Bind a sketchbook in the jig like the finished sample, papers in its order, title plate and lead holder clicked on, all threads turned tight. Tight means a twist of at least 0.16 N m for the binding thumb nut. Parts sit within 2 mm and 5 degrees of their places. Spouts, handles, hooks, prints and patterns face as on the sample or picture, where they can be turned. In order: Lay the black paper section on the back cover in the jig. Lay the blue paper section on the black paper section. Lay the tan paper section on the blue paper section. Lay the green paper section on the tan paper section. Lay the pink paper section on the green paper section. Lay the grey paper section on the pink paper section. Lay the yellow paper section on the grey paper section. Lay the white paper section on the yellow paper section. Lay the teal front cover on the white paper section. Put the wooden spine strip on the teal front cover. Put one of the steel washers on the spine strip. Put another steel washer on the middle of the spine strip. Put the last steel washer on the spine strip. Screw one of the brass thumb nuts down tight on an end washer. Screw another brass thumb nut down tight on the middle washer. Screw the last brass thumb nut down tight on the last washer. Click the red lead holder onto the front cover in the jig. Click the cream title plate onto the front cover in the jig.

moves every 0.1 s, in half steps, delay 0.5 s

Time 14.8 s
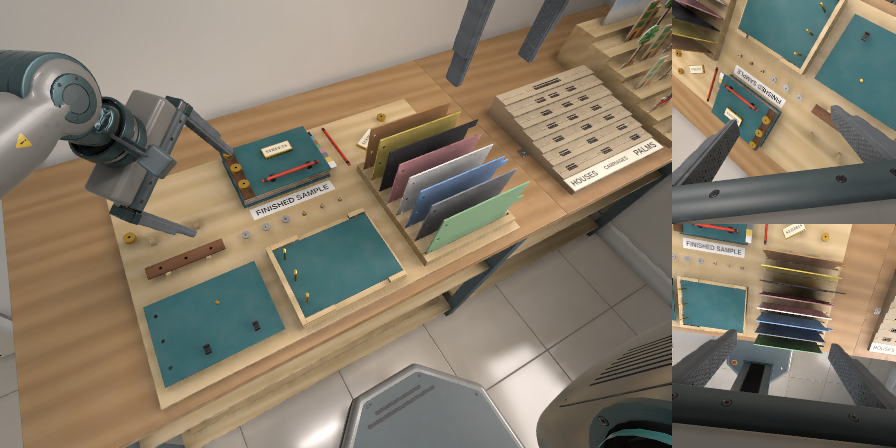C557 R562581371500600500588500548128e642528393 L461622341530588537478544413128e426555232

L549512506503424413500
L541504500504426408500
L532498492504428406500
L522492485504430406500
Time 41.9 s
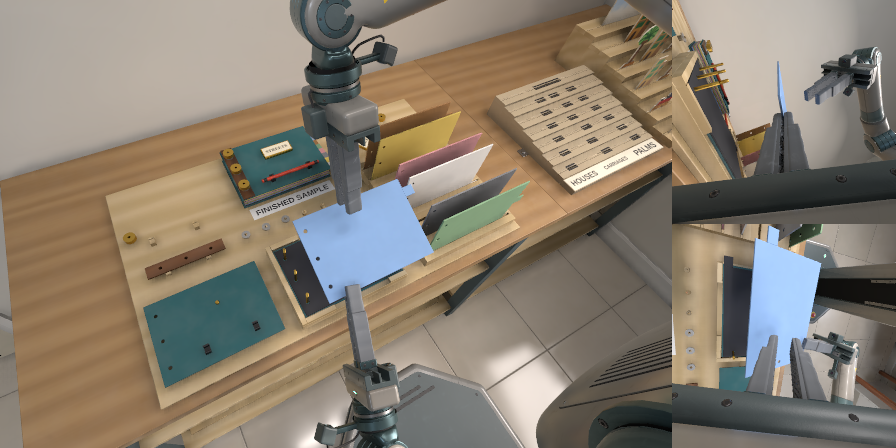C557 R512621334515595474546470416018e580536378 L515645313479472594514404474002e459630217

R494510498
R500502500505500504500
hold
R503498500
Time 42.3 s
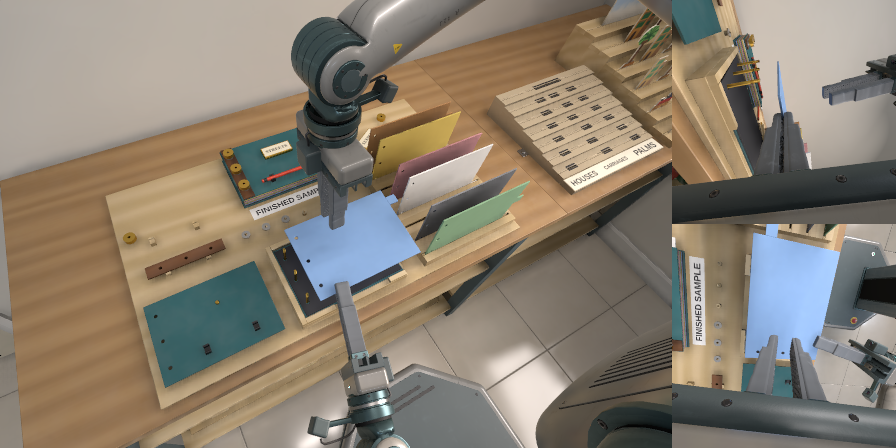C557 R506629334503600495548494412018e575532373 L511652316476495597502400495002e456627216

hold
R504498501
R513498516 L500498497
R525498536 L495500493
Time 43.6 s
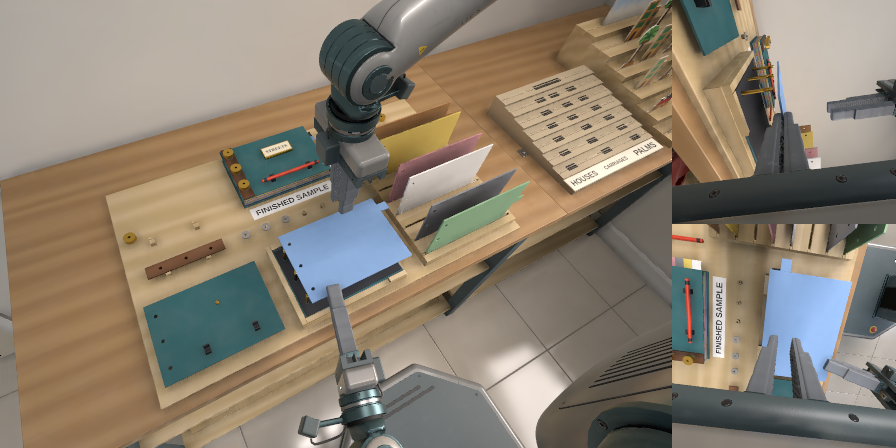C557 R514631349500600500548500412018e587530381 L508654314476500597500400500002e453623214

R575498624e590506528 L501512498
R576500622e585510525 L501512498
R576500622
R576498622 L503504500
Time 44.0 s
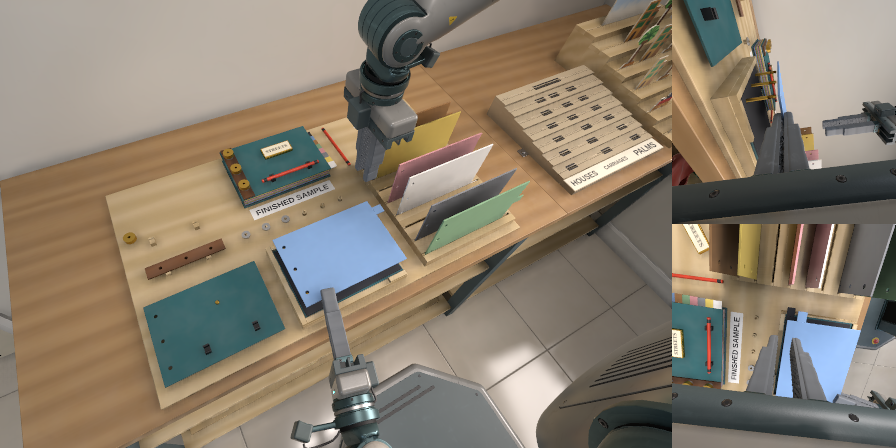C557 R525631367500600500548500412018e603531388 L506655313476500597500400500002e453622213

R575498621
R566498604
R552498582
R534500550
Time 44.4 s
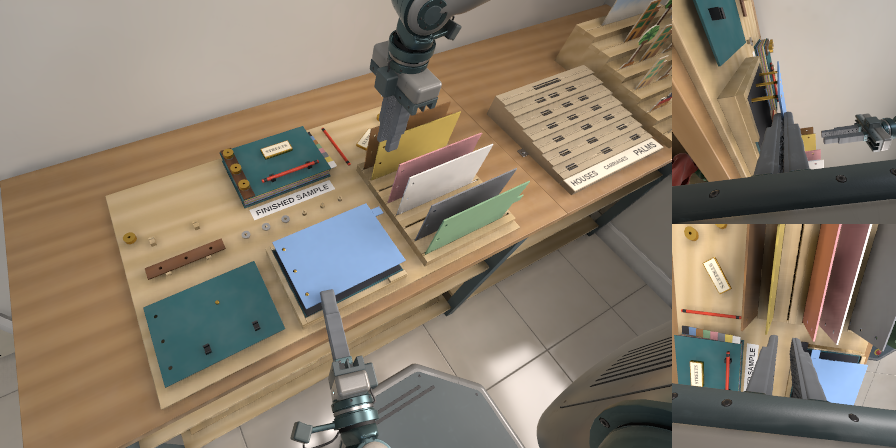C557 R536631386500600500548500412018e617532392 L506657313476500597500400500002e453623213

hold
hold
hold
hold
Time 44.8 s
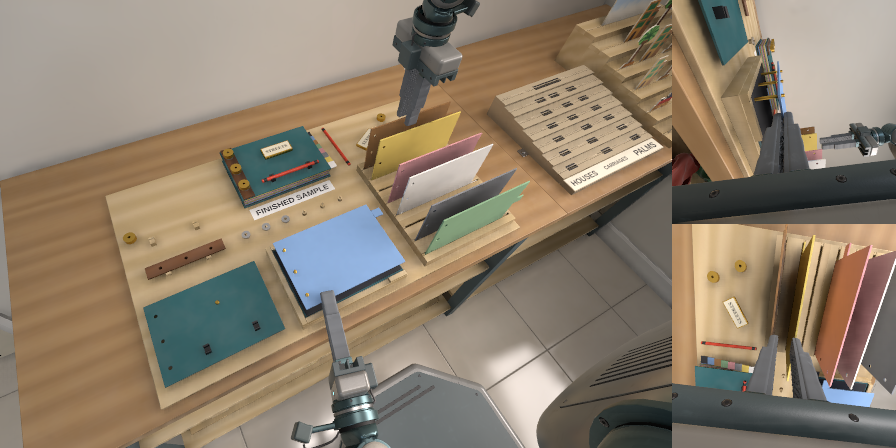C557 R547631404500600500548500412018e627534394 L506657313476500597500400500002e453623213

R501512498 L501506498495500496500
R501528498 L502512501489500494500
R501548498 L502520501485500490500
R501560498e485534503 L502522501483500489500
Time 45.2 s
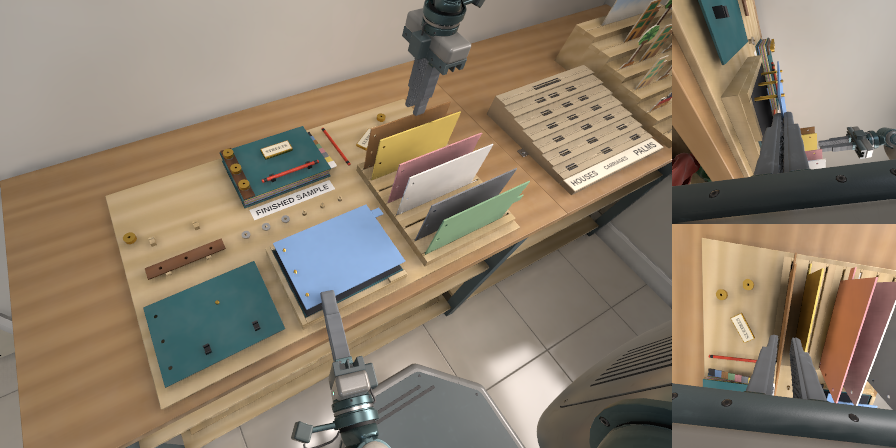C557 R550631408500600500548500412018e629535395 L506657313476500597500400500002e453623213

R501550498e488530503
R501534498e492518501 L501510498
hold
hold
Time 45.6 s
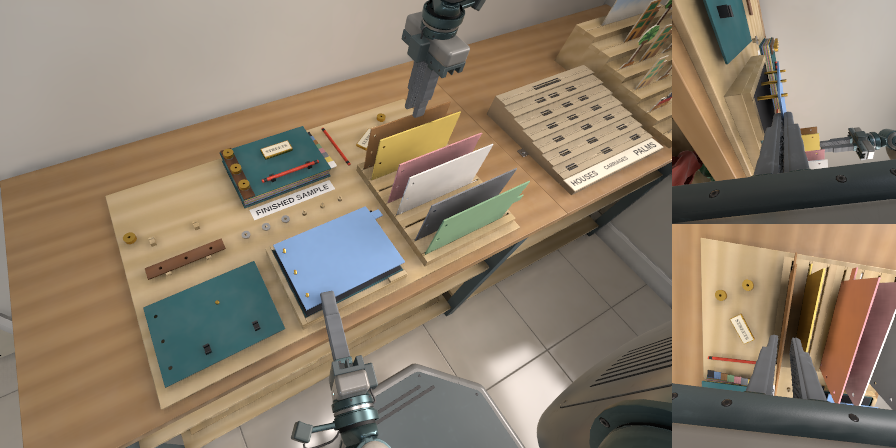C557 R550635408500600500548500412018e628537395 L506659314476504597498400504002e453623213

hold
L501498498500500500500
R501498498500500500482 L503498500500500500510
L503498500500500500506
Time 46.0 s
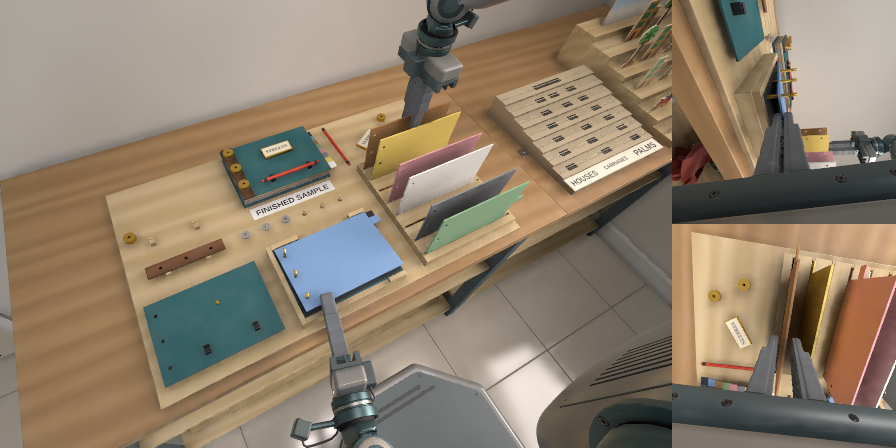C557 R550641408500600500548500412018e627540395 L506661314477510597494401509002e452622213

hold
hold
L501498498
hold
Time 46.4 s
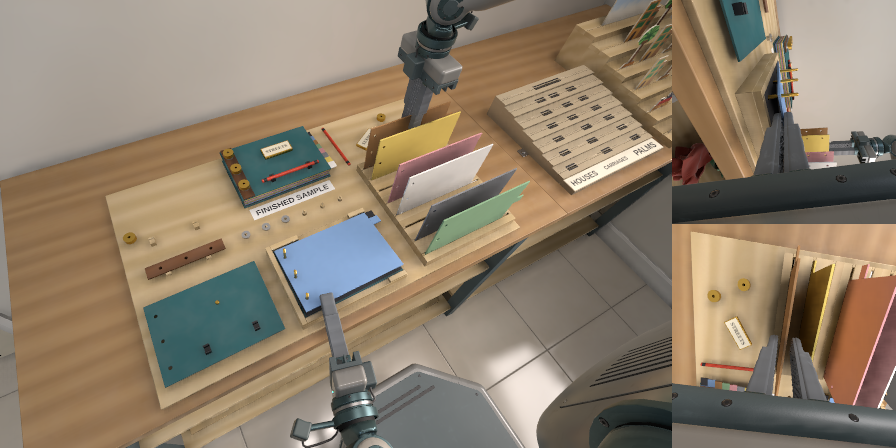C557 R550642408500600500548500412002e627540395 L506661314477511597494401510004e452622213

hold
R503476500 L504498495
R503448500 L507498495
R503408500 L513498490
R502376497 L518496484
R502354497e516424487 L523498480e507508501
R502346497e514418483 L523498480
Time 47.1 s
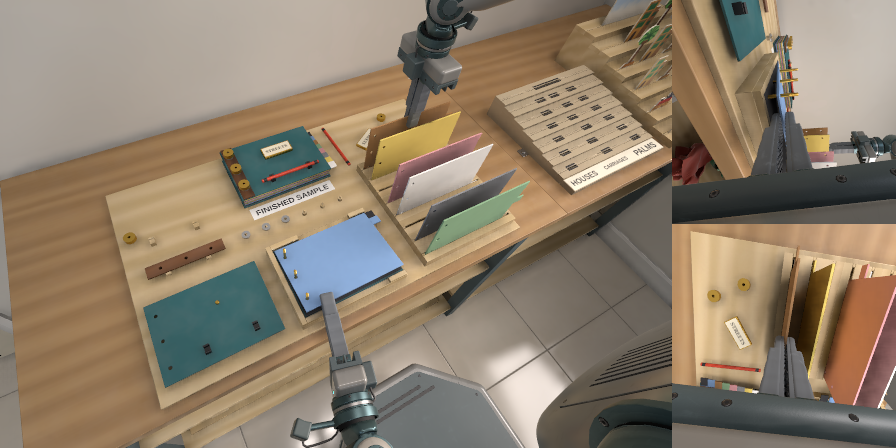C557 R550642408500600500548500412002e627540395 L506661314477511597494401510006e452622213

R501348493497500500500 L522496482503500502500
R496362479494500498500 L517488485509500505500
R485400445486500492500 L517474488520500511500
R472442406477500487500 L517460488530500516500
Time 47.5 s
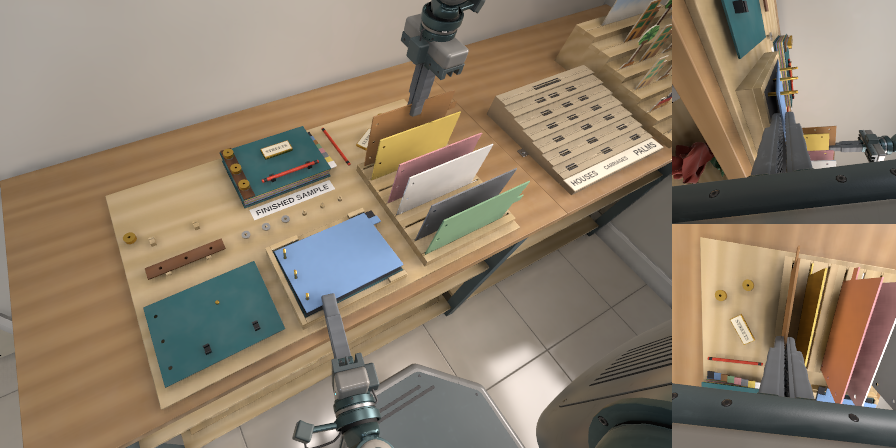C557 R550629409500600500548500412002e630532394 L508661312477511597494401510006e453623212

R462482375468500482500 L520450488538500523500
R455502354463500479500e409512489 L521444486544500525514
R454512346459500478500 L524440483546500526500
R454514343459500478500 L525438484548500526500e521526522
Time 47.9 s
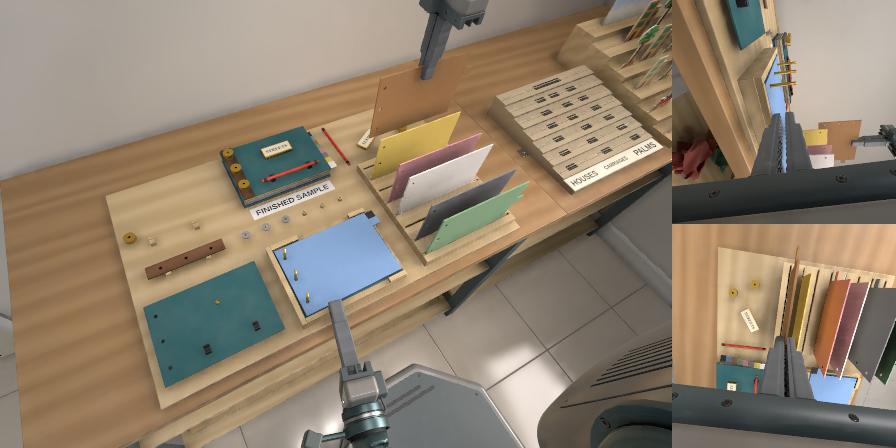C557 R550606407500600499548499412002e631521391 L511661310477508597495400507006e455624212

R452514342459500478500 L525438482548500526500e518524525
R452514342459500478500 L525440482548500526500e518522529
R452514342459500478500 L526440480547500527500
R452512342459500478500 L526442480547500527500
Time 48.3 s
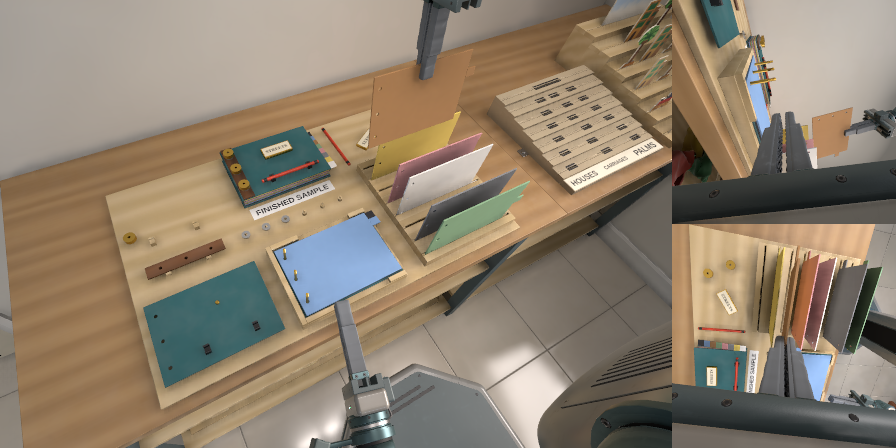C557 R543603389509598483547481414002e619521390 L513653308477487596506401488019e459628212

R451512343459500478500 L526444480546500526500
R454510349461500479500 L526448480544500525500
R463508373467500484500 L521458483535500520500
R472504404474500487500e442542474 L515468491524500514500
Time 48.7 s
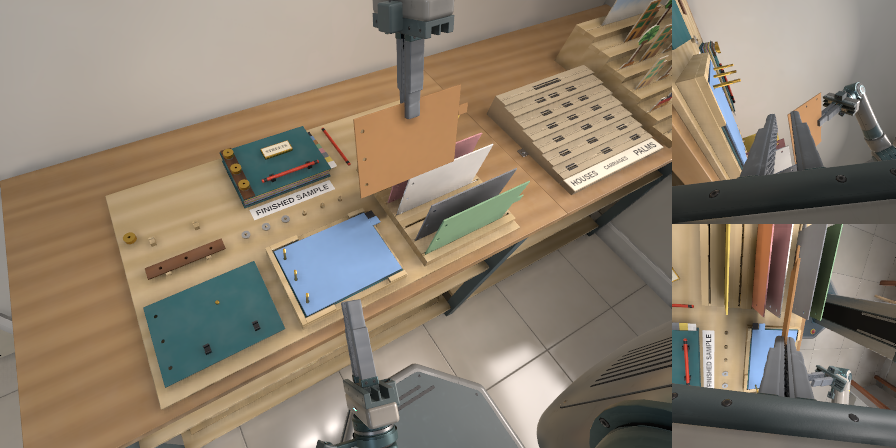C557 R535605366520590463543457420002e603527387 L517644305480460590519409464020e462632215

R485502442e462528483 L508472506
Re480512489 L503468522
L499464533
L499462537
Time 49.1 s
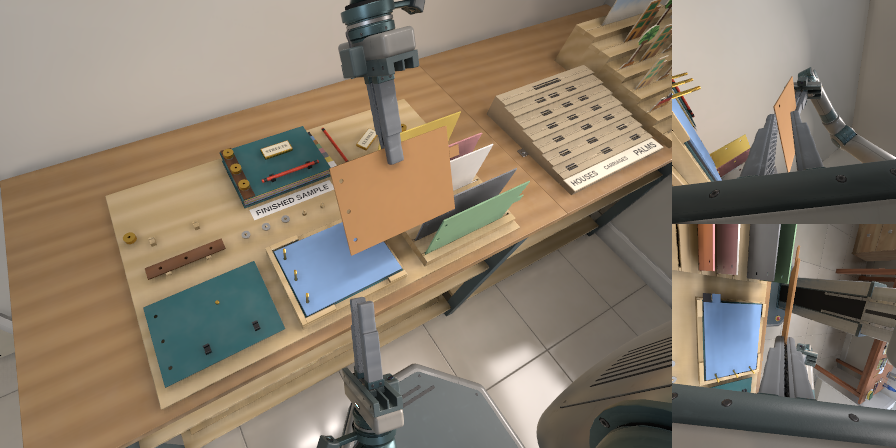C557 R527607342531578445537437432002e589537383 L520636303487438577531423444020e464634219

L499472527
hold
hold
L502496501
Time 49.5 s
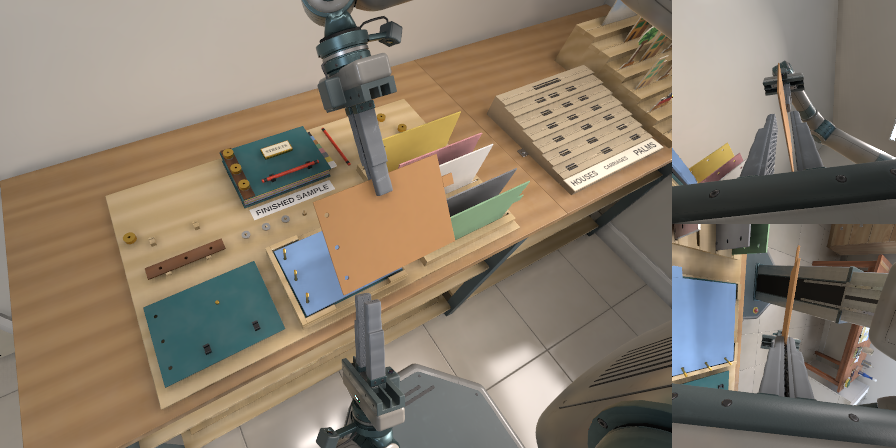C557 R524608333534571438534430438002e584540381 L521632304490432572534429438020e463634222

hold
L503498500500500500480
L503498500
hold
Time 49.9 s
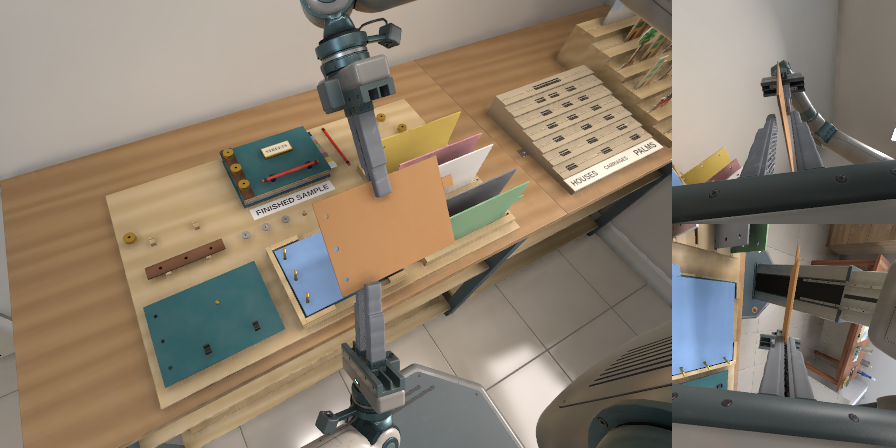C557 R524608333534571438534430438002e584540381 L520628308490432572534429438020e462634223

hold
hold
hold
R504498498500500500516
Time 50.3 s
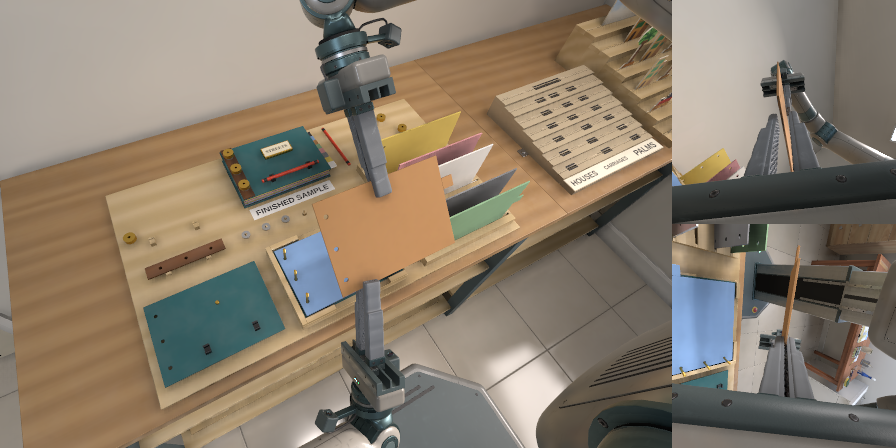C557 R524608333534571438534429438002e584540381 L520628308490432572534429438002e462634223

hold
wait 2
R500494503 L505502497
R498488509 L507508491
R492482514502500501500 L510518485498500499500e507506501
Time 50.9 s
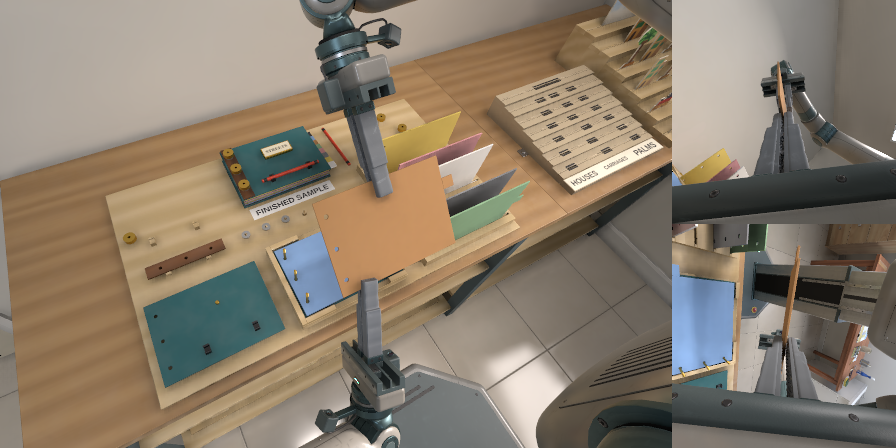C557 R524608333534571438534429438018e584540381 L520628308490432572534429438002e462634223

R488482518505500504500 L511526483495500496500
R480496515514500508500 L506532489488500493500
R475518508524500514500 L496538502477500487500
R470540499533500519500 L486542514467500481500
R467554494540500524500 L480544522459500478500
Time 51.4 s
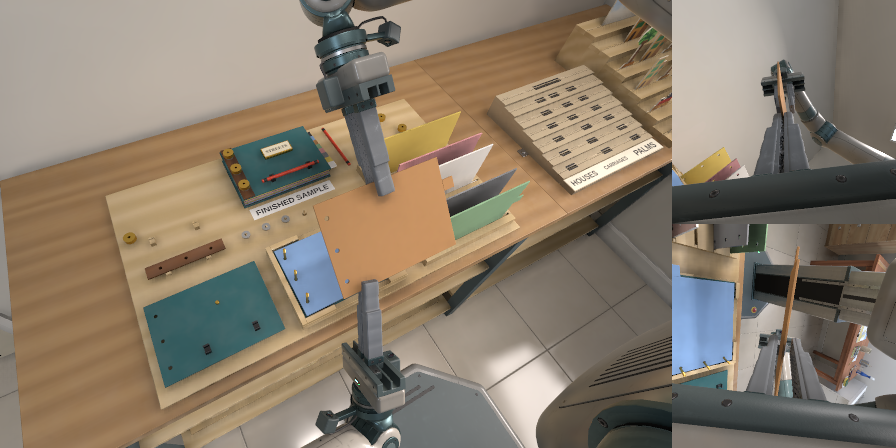C557 R524607334534571438534429438018e584540381 L521629307490432572534429438002e463634223

R464558494544500525500 L474546526456500475500
R462560493546500526500 L476548527456500475500e480478484
R463560496546500526500 L476548527456500475500e477476487
R463560496547500527500 L477550525456500475500e475474490
